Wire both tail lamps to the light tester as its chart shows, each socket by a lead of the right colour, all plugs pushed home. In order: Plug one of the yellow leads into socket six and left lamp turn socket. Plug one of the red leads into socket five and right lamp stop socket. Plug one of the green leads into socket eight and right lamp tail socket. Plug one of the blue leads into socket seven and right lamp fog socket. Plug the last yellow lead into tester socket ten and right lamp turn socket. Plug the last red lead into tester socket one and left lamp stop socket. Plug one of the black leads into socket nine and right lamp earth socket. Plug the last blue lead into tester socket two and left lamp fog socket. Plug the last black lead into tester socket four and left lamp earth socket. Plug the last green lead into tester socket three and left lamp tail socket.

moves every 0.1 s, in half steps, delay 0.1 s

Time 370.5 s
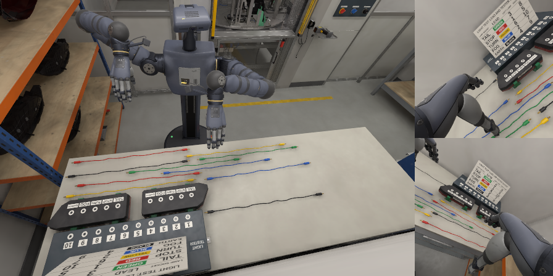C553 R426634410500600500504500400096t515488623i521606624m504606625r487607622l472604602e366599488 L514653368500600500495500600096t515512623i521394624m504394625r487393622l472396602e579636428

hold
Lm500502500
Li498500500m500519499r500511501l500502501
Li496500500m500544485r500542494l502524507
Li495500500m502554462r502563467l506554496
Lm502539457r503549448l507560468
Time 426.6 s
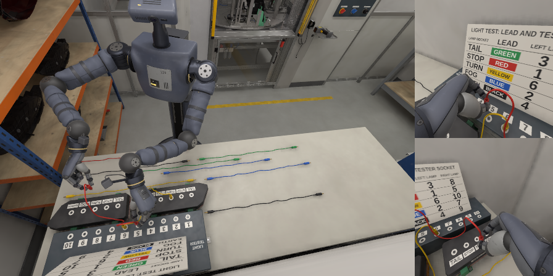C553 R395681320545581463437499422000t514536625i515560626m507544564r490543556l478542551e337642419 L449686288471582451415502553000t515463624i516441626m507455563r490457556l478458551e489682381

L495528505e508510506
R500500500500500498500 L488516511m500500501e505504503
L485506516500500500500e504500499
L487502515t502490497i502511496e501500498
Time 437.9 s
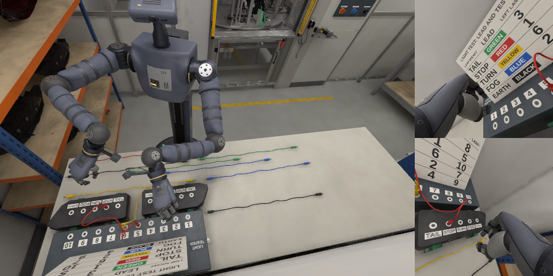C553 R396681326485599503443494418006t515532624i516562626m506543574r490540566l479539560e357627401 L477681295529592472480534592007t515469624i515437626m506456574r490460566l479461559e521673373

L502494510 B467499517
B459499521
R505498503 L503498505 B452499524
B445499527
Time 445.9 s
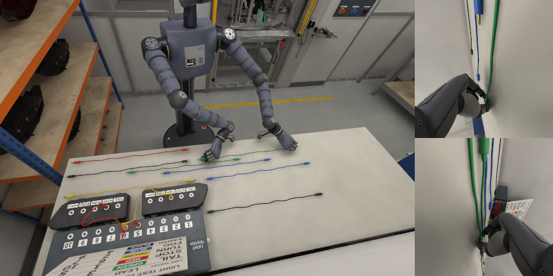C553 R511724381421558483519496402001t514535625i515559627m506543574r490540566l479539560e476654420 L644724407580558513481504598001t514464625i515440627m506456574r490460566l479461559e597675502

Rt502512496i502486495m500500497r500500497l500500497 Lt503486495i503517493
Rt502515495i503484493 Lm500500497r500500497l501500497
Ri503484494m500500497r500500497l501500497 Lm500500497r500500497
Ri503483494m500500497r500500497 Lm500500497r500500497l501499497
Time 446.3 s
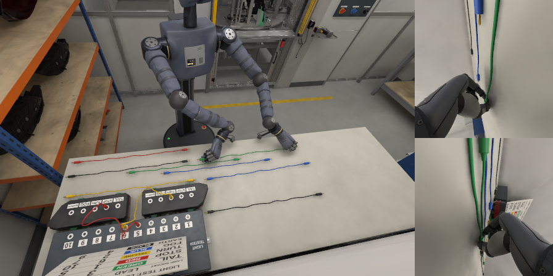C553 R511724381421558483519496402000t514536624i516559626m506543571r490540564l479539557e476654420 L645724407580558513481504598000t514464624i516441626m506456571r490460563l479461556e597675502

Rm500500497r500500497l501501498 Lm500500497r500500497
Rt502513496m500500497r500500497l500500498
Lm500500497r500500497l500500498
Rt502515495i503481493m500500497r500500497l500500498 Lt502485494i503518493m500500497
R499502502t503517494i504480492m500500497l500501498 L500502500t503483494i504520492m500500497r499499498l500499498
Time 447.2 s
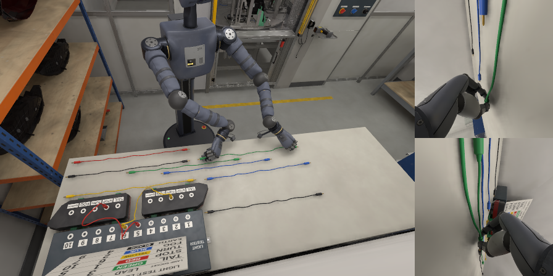C553 R511721382421559483519496402000t513536624i519557626m507544564r490541557l479541552e475653419 L644722407580559513481504598000t513463624i520443626m506456563r490459557l479459552e598675502

R511422493502502483500t504508498i498490497l500501499 L482420500493494512500t504491497i498511496r500499499l500499499
R511408487502502473500t505509498r500502499e462436470 L476408502490492517500t505492498i499510497r500498499e525468509
R510402483503504467500e456432469 L473402500487492524500m500500501
R510400481504506464500m500500501l500500501e449438473 L471400499485492526500t504489497i502511497
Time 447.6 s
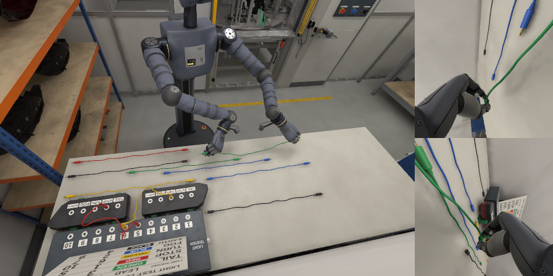C553 R514704379431571484517494402001t515535625i516558627m507545563r490542556l478542551e469642414 L640704407573568512476508597001t515465624i516442626m506455562r490457556l478458551e603670504

R512402481504506464500t501510497e450448479 L467402499485490526500t502487496i502513496
R514408480503504467500e460456485 L457408502486488528500t501485495i502515494
R515418478503504469500t500510497e467460491 L445416500486490528500t501483495i503516494m500500499e502480491
R517430476503504470500 L430428498484490526500t501482494i503518493
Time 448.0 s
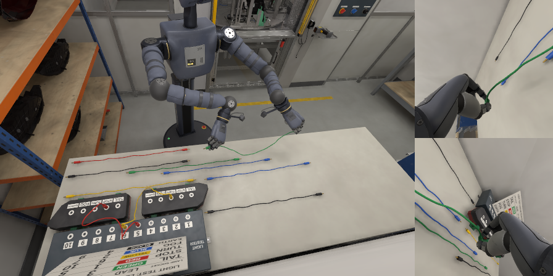C553 R518684375452587488512493401001t515535625i516558627m507545564r490543556l478542552e459630409 L631684407556582508467513594001t516465625i516443626m506455563r490457556l478458551e606664504

R519436475502502473500 L419436498484490528500t501481493
R521438475502502475500 L416438499486490528500
R518440473502504475500 L416440499486490528500
R519444475500504475500 L418442499485490526500
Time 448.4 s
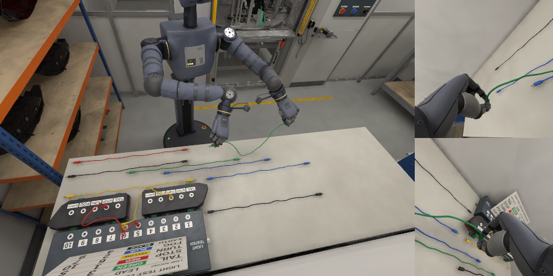C553 R523670370470595491508493401001t515535625i516558627m507545564r490543556l478542552e455624408 L612670406537593501458516589000t515464625i516442626m506455562r490457556l478458551e604662499

R517448478501502477500 L424446499487490524500
R513460485500502484500 L443460501490492519500
R507474488500502490500 L463474500495496513500t501485495i503516494
R505488495501500494500 L484488500497498507500t500490497i502511496
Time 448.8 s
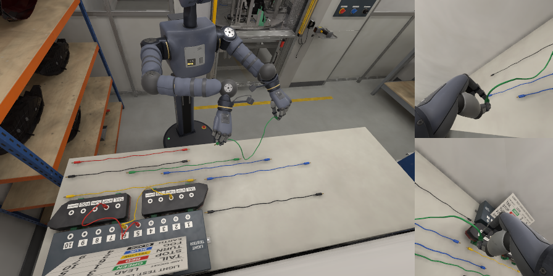C553 R526660365484598492504493400001t515535625i516558627m507545564r490543556l478542552e453621408 L597660406522597494450516585000t515464625i516442626m506455562r490457556l478458551e600662492

Lt500491498i502510497
Lt500491497m500500501l500500501
Lr500500501
L498500500i501510497
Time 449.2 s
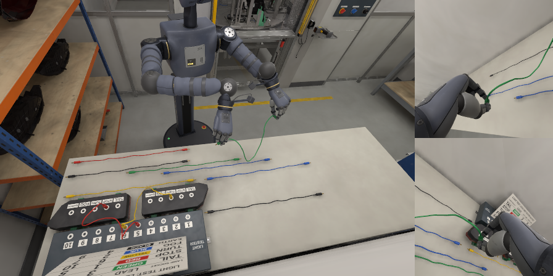C553 R527659365486599492504493400001t515535625i516558627m507545564r490543556l478542552e453621408 L596659406520598494449516584001t514465625i516442626m506455563r490457556l478458551e599661491

B497500496
B488500485
B475501469
R491494506 L491494506 B463502453
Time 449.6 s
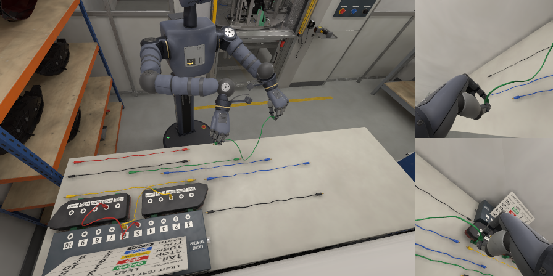C553 R522660366485599493502493400001t515535625i516558627m507545564r490543556l478542552e450621410 L592660405520598494451515586001t514465624i516442626m506455563r490457557l478458551e598661491

R486492509t500510497i502489496 L485492507 B454503442
B447503435
R496494507 B443504432
B443504431
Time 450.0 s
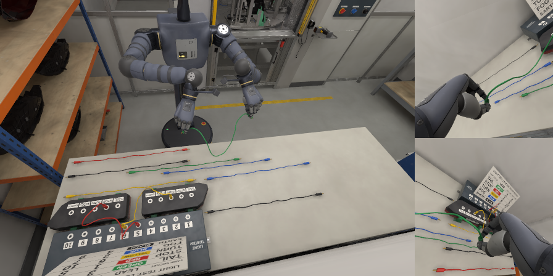C553 R482659382485599495484493402001t514535625i516558626m507545564r490543556l478542552e423621435 L558659408519598490468516593001t514465624i516442626m506455563r490457557l478458551e582661490

B447503436
B453503445
B462502455
R503502497 B474501469
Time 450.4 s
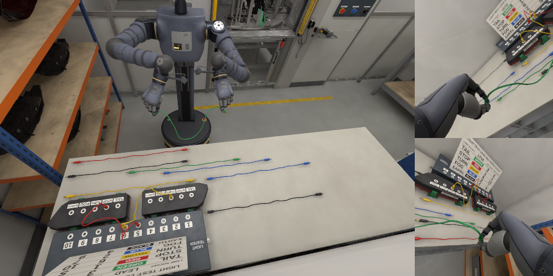C553 R447659405485599498465493407001t514535625i516558626m507545564r490543556l478542552e398621470 L526659416517598486486516598001t514465624i516442626m506455563r490457557l478458551e565661492

L505502495 B487501485
R510506491 L510506491 B499500496
Re506494499 L508506492 B509500499
B518500496
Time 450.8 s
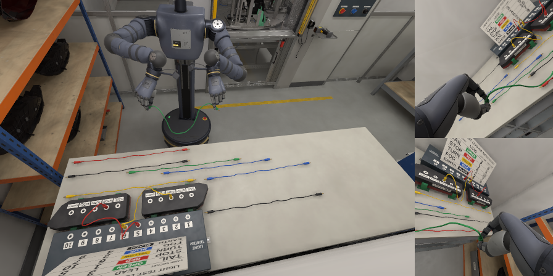C553 R441659411484599499462493408001t514535625i516558626m507545564r490543556l478542552e392621481 L521659418516598485490516598001t514465624i516442626m506455563r490457557l478458551e560661493

B527500493
B535500490
B542500488
R499502494 B549500487
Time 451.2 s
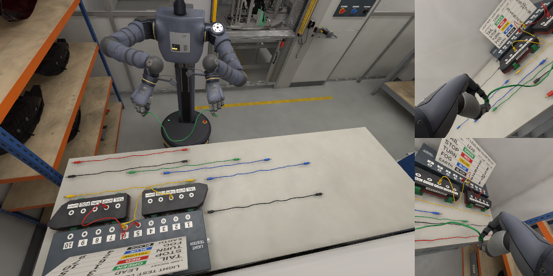C553 R438659399484599499460493409001t514535625i516558626m507545564r490543556l478542552e391620471 L517658405516598485492516598001t514465624i516442626m506455563r490457557l478458551e559661481

B555500486
B559499485
B562499484
B565499486
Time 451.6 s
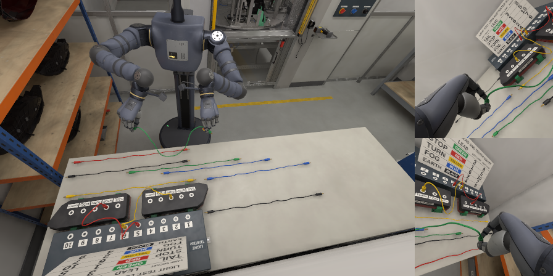C553 R430659375484599500456493411001t514535625i516558626m507545564r490543556l478542552e386620451 L510659378515598485496516599001t514465624i516442626m506455563r490457557l478458551e554661454

B567499486
B566499485
B564499485
B562499486
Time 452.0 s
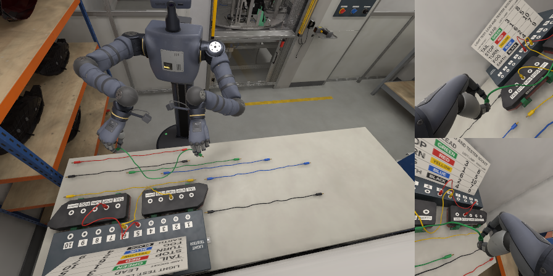C553 R420659347484599501452493413001t514535625i516558626m507545564r490543556l478542552e380620426 L500659346514598484501516599001t514465624i516442626m506455563r490457557l478458551e548661421

B558499487
B553500488
B548500490
B541500490
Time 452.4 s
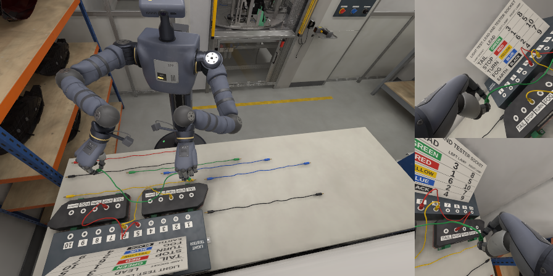C553 R410659324484599501449493415001t514535625i516558626m507545564r490543556l478542552e373620404 L490659321514598484504516599001t514465624i516442626m506455563r490457557l478458551e541661392

L501498504 B533500491
B525500494
B516500496
B507500498
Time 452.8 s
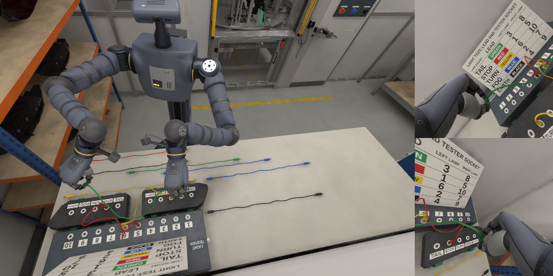C553 R404659312484599502446493416001t514535625i516558626m507545564r490543556l478542552e369620391 L484659306513598484507516599001t514465624i516442626m506455563r490457557l478458551e536661375

hold
hold
hold
hold
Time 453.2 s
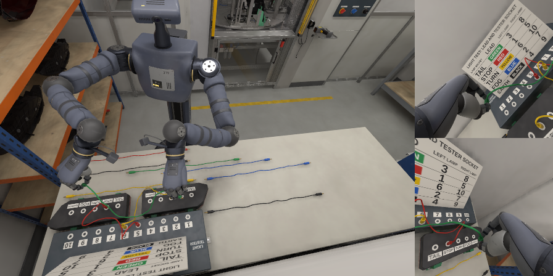C553 R404659312484599502446493416001t514535625i516558626m507545564r490543556l478542552e368620390 L484659306513598483507516598001t514465624i516442626m506455563r490457557l478458551e535661373

hold
hold
hold
hold
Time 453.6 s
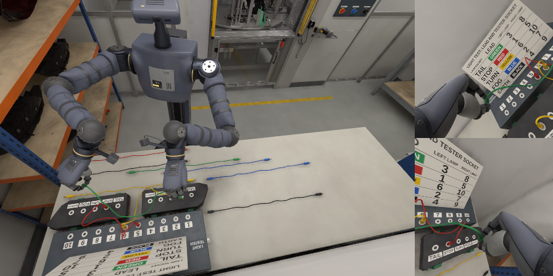C553 R404659312484599502446493416001t514535625i516558626m507545564r490543556l478542552e368620390 L484659306513598483507516598001t514465624i516442626m506455563r490457557l478458551e535662373

R499502496497500497500 L491502506501498506500
R500504490494502491500 L480504513501496512500
R498508484490502482500 L467508524500494518500
R499512480486502476500 L457512535502492526500
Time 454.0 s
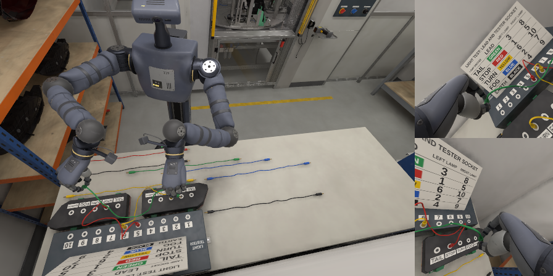C553 R404659310489599498445493417001t514535625i516558626m507545564r490543556l478542552e367621390 L481660308507598484504516599001t514465624i516442626m506455563r490457557l478458551e535663374

R498514476484504473500 L450514540503490532500
R498514474483504471500 L444514542504490534500
R498516474483504469500 L444516542504490534500
R498518472483504469500 L444518542504488534500
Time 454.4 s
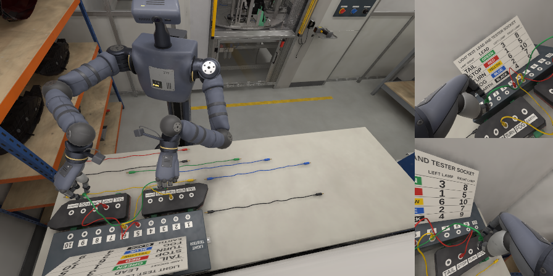C553 R405663304509599487442495419001t514535625i516558626m507545564r490543556l478542552e362627392 L469663317484598486493513599001t514465624i516442626m506455563r490457557l478458551e529671376

R498516472481504472500 L444518544504488534500
R500516473481504472500t502512497e480528513 L444516544504490536500
R500518473483504469500e482528512 L444516544502490536500
R500520473483504469500t502511497i501490497 L446518541504490534500
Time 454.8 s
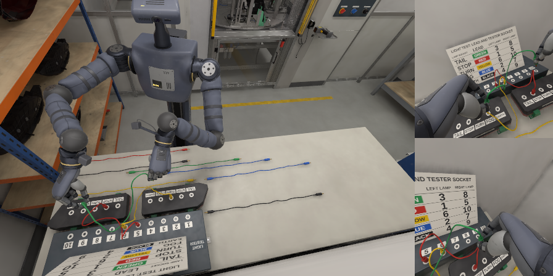C553 R405666297530591473438497421001t514535625i516558626m507545564r490543556l478542552e358634395 L456666327460591486482507598001t514465624i516442626m506455563r490457557l478458551e522681382

R500526473484504475500 L452522532502490528500e479538532
R500534471487504480500 L461528519502492524500e496528526
R503548470491502486500 L478534501502496516500e507522523
R506562472494502493500i502489496 L494540485502498508500e511518520
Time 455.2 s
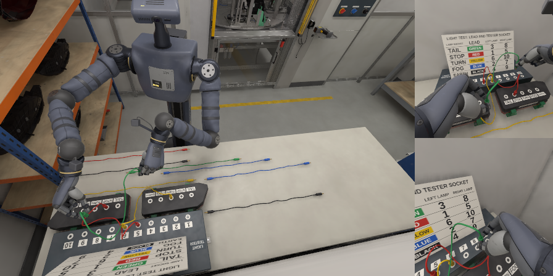C553 R406673291545581463436500423001t514535625i516558626m507545564r490543556l478542552e357641396 L445672333443581484474501597001t514465624i516442626m506455563r490457557l478458551e518689389

R506572474t502513496i502487496l501500500 L502542475
R505570476t502515495i502485495m500500499 L504538474
R502558483t503516494i503484494l500500499 L504526481
R502546491t502518494i503482493 L504518489
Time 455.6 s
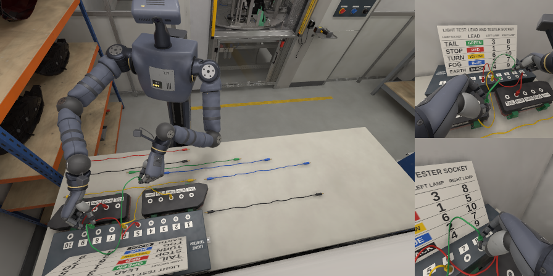C553 R407688285546580462436500423000t514536625i516558626m507545563r490543556l478542551e362649395 L445680327442580485474499597001t514465624i516442626m506455563r490457557l478458551e520692393

R501528498t502512496i502487496 L501508496
R500514500t501510497i501491497
Ri502489496 L500498500
Rl501500501 Lt503491498
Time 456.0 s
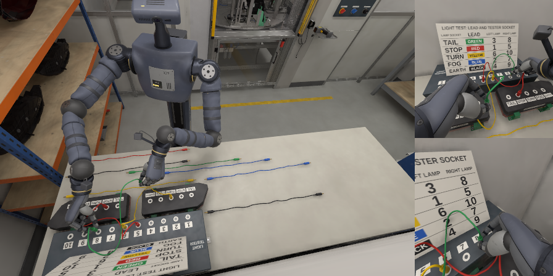C553 R407693284546580461436500423001t514536625i516558626m507545563r490543556l478542551e364652394 L445682326442580485474500597001t514465624i516442626m506455563r490457557l478458551e521693393

Rm500500501
hold
hold
Lt500490497
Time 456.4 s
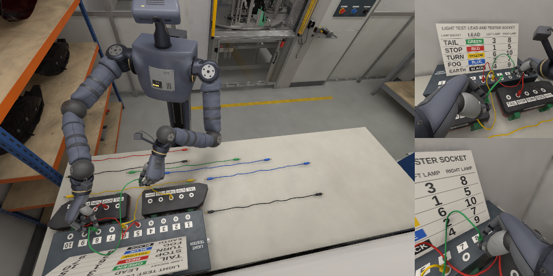C553 R407693284546580461436500423001t514536625i516558626m507545564r490543556l478542551e364652395 L445682326442580485474500597002t515465625i516442626m506455563r490457557l478458551e521693393

R500502500
R500504498
R500508498
R500512498e502498500
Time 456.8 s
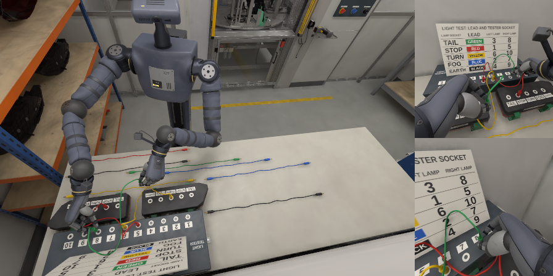C553 R407694284546580461436500423001t514536625i516558626m507545564r490543556l478542551e365653394 L445681326442580485474500597001t515465625i516442626m506455563r490457557l478458551e521693393

R500512498
R500510500
hold
hold
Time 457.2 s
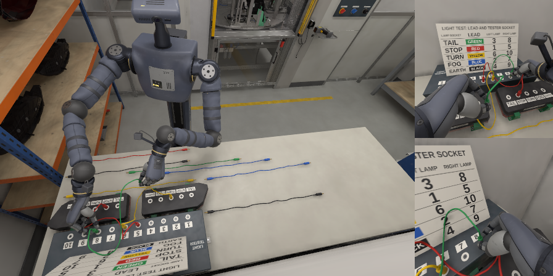C553 R407696284546580461436500424001t514536625i516558626m507545564r490543556l478542551e365653394 L445681326442580485474500597001t515465625i516442626m506455563r490457557l478458551e521693393

R500500500
hold
hold
R500504500t502512496i502487496r500500501
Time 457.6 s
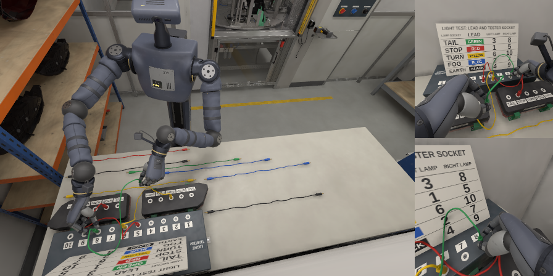C553 R407696284546580461436500423001t514536625i516558626m507545564r490543556l478542551e365653394 L445681326442580485474500597001t515465625i516442626m506455563r490457557l478458551e521693393

R500510500t502518494i503482493
R500514500t502519493i503480492r499500500
R500518502t502521492i504478491m500500499
R500522502t503525490i505475489l500500499
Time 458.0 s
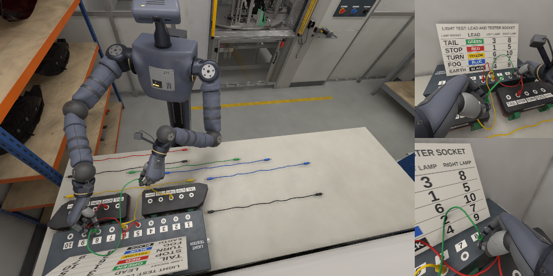C553 R407697284546579461436500423000t515536625i516557626m507545564r490543557l478542552e365653394 L446681326442580485474500597001t515465625i516442626m506455563r490457557l478458551e521693393

R500526500t503528488i505472487r500500499
R502526500t503531486i506469484
R502532500t504534484i507466482
R501536498t504537481i507464479
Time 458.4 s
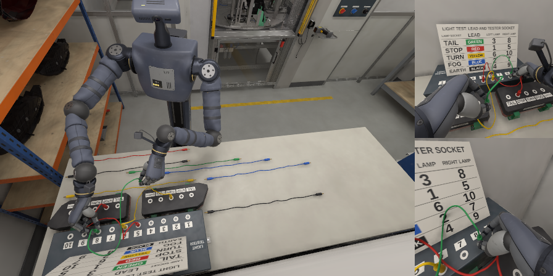C553 R407699284547579460436499423000t516536625i517557626m507545563r490543556l478542551e366655395 L445681327442580484474500597001t515465625i516442626m506455563r490457557l478458551e521693393

R501536498
R502536500
R501536498504500501500
hold
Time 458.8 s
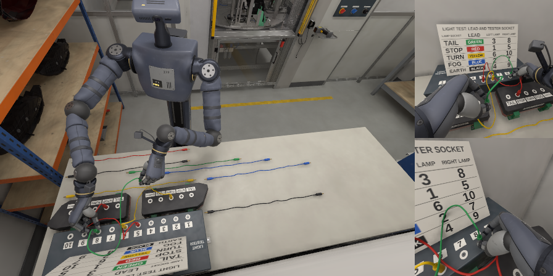C553 R407700284547579460436499423000t516537625i516556626m507545563r490543556l478542551e366655395 L445681327442580484474500597001t515465625i516442626m506455563r490457557l478458551e521693393

Lt500491497
R503526497
R503522497
R502516500t503536482i507465480
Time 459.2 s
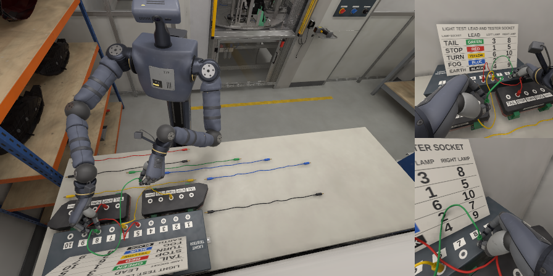C553 R407700284547579460436499423000t516536625i516556626m507545563r490543556l478542551e366656395 L445681327442580484474500597001t514465625i516442626m506455563r490457557l478458551e521693393

R502508500502500500500t502528487i505473486m500500502r500499502l500499501
R502500501500500500500t500510496i501491496m500500504r500499504l501498506
R502496501t499497499i499504499m500498508r500497507l501498505
R500492502t499495500i499506500m499499509r500498507l501499506 L500500500
